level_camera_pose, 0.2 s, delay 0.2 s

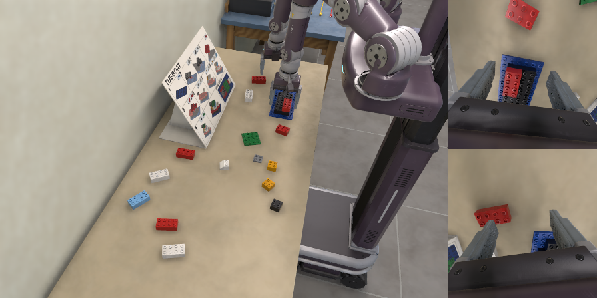R 233 893 1385, 1 100 -1, 100 -1 -2, 86. L 250 873 1130, 0 100 0, -97 0 24, 85. Base. Camera 954, 1 71 71, 100 -2 0
R558723596501600499600499498086 L562718532500600500403500524085 B500500500

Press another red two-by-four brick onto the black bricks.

R558723596501600499600499499086 L550718511501600499402501520085
